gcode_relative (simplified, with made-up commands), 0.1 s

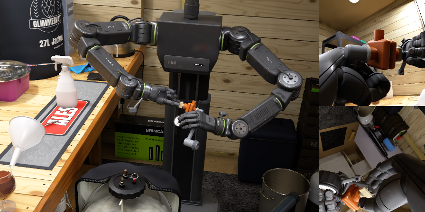R 459 8 1092, 35 94 -4, -85 30 -43, 24, tips 13 21 105, 20 58 106, 5 58 105, -9 34 53, -18 33 47. L 508 28 1051, -5 -94 -32, -50 31 -81, 14, tips 17 -24 105, 17 -51 106, 4 -50 105, -10 -47 101, -23 -47 92. Camera 1878 141 1762, -89 -13 -43, -16 99 3

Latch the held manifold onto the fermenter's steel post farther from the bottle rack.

T1 G91 G1 X-1.0 Y-2.7 Z0.1 A0.1 B0.7 C0.0 S25.1
T1 M100 (ring) 0.1 0.0 1.4
T2 G91 G1 X0.0 Y0.0 Z0.0 A0.0 B0.0 C0.0 S0.6
